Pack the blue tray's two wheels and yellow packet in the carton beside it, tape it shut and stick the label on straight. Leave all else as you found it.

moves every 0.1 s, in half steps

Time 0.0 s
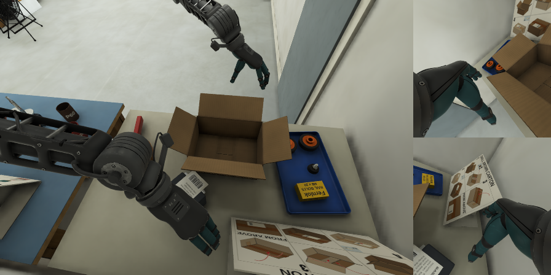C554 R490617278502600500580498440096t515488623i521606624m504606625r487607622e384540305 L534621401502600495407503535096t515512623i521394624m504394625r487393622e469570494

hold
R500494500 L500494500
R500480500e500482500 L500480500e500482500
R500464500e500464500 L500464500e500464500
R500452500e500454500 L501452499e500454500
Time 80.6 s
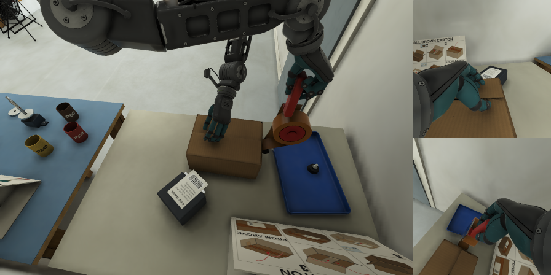C554 R555589351482598508597519484016t514530625i523561625m505561624r490543555e451537340 L495638358451584474487522597044t516483624i521424626m504424625r488423622e539545457

R438492511496500480500
R432492513496500476500
R428492513496500474500e388524525
R424492515496500472500
R422490517496502472500
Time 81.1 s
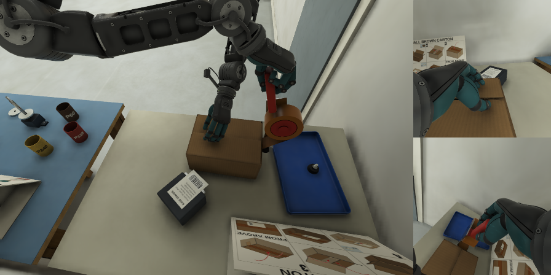C554 R538587354513599503598488484016t514530625i523561625m505561624r490543555e421543345 L495638358451584474487522597044t515483624i521424626m504424625r487423621e539545457

R418486517496502474500
R416480521498500478500
R418478521498500484500
R432488515500500494500
R450498509
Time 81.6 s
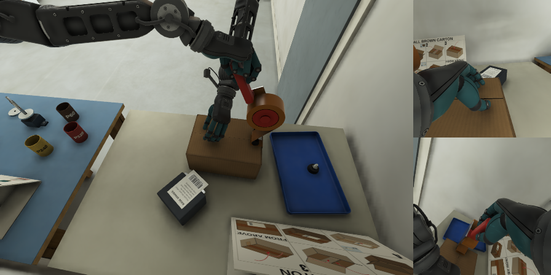C554 R521582358530595500594470484016t514529625i523560625m505560624r490543555e393539355 L494638358451584475487521597043t515482624i521424626m504424625r487423622e539545457

R474502504500500504500t504540481i498484494m500479490
Lr501500500
R498502500
hold
L504508506t497497500i500507500m500506500r500506500
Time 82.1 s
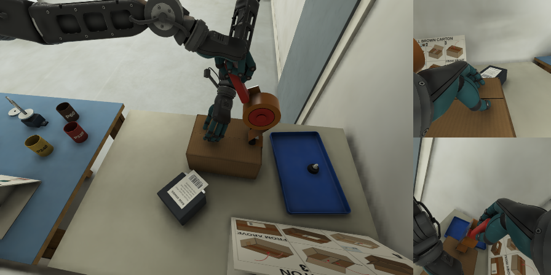C554 R518582359530596500594471484016t514529625i523560625m507560624r490543555e390537356 L495638358451584475487521597043t515482624i521424626m504424625r488424622e540545457

L506500516498508498500t499490500i500513500m500512500r500512500
L512494526498516496500t499490500i500513500m500512500r500512500
L518490538496524496500t500490500i500506500m500506500r500505500
L521492548496530498500t501497500i500504500m500505500r500505500
L523496554496534498500t500497500
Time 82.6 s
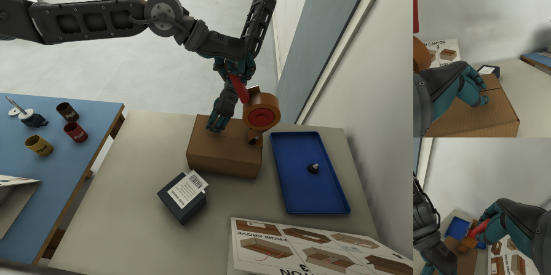C554 R517582359530596500594471484016t514529625i523560625m507560624r490543555e390537356 L498637367449584483506524597017t515470624i521438626m504437626r488437622e556545459

R498502500 L525498552496534496500t500498499i500503499m500501499
R484502504 L521500550496534496500t501487496i499509497m500504498
R468504508t505540480i498485494m498480490 L519502548496532498500t501496499i499503499m500502499e582492481
R450504511 L514510534498522498500t501490497i499506498m500504499e552496483
R436504513 L510516522500512500500t502485494i500508497m500505498e518500490
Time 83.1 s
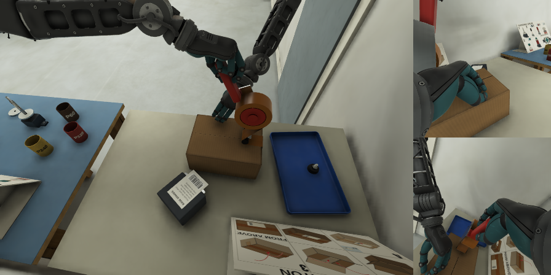C554 R510582360530595500594470484016t514529625i523560625m503560624r490543555e385535358 L504638379449586493531526592001t516460621i520446623m504442624r488439622e578543456

R424506515500500502500 L500512510500506500500i500508497
R422508513500500500500 Lt499510504i501493502m500496502
R422508513 Li500493502
R420506513500500500500
R420508513
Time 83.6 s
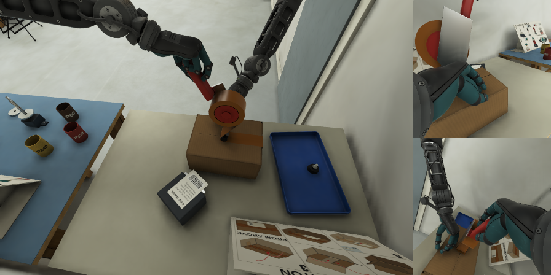C554 R490583364532595500594468485016t514529625i523560625m502560624r490543555e367520367 L504638380449586494532526591012t515466624i521440625m504439625r488439621e578543455

R420508513500502502500t505541480m503479490
R420508513500502502500 Lr499500500
R420506513
R422506511502500502500
R428506511
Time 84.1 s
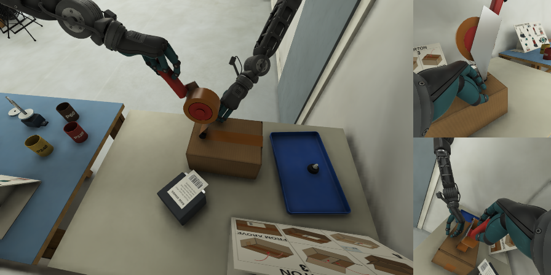C554 R470583367534594500593466485016t514529625i523560624m503560624r490543555e356501376 L504638380449586494532526591013t515467624i521440625m504439625r487439621e578543455

R442506511 Lr500499501
R456506509500502504500
R470506506500502502500
R482504504500502498500
R490504502498502496500e496498518
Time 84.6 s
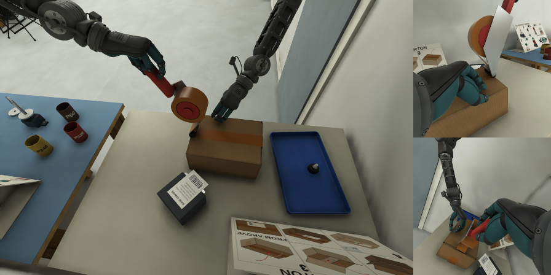C554 R462584368537593499592463485016t514529625i523560624m503560624r490543555e353492380 L504638380449586494532526591013t515467624i521440625m504439625r488439622e578543455

R492502502498502494500e498502520
R492500500498500494500e500502516
R494498498498500494500e502500506
R496498498498502492500
R496500498498502492500
